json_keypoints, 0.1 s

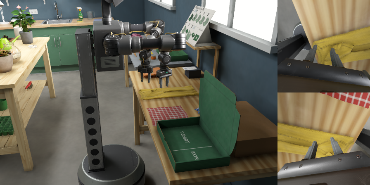R 427 -64 922, 0 0 -100, -91 -41 0, 44. L 316 80 913, 0 0 -100, 89 -45 0, 44. Base. Camera -3 -1778 1658, 13 90 -41, 99 -15 -2
{"right": {"points": [426.3, -64.5, 1041.7, 455.9, -51.0, 921.8, 397.2, -77.7, 921.6]}, "left": {"points": [315.9, 80.3, 1033.2, 345.0, 65.8, 913.3, 287.4, 94.9, 913.2]}, "base": [0.0, 0.0, 0.000]}

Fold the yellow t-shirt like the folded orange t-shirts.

{"right": {"points": [394.8, -66.5, 1036.5, 424.9, -57.6, 916.6, 365.5, -75.2, 916.4]}, "left": {"points": [315.3, 82.7, 1029.0, 344.9, 73.5, 909.0, 285.9, 92.3, 909.0]}}
